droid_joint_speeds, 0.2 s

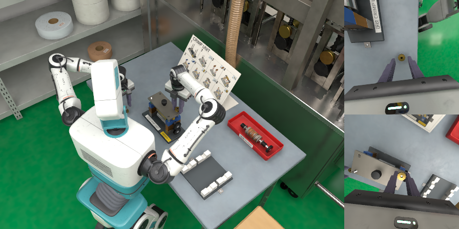R joints 125 15 -114 88 -56 79 65, 455 -46 177, 0 0 -100, -3 -100 0, 29. L joints 119 59 -125 120 98 -75 132, 389 269 52, 0 0 -100, -97 23 0, 45. Torso joints 337. Base. Camera -440 -624 1422, 53 36 -77, 57 -82 0

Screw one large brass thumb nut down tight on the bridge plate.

[0.27, -0.13, -0.36, -0.01, 0.33, -0.23, 1.88, 1.00, 0.01, 0.00, 0.00, 0.00, 0.00, -0.01, 0.00, 0.65, -0.003, 0.000, 0.000, 0.00]
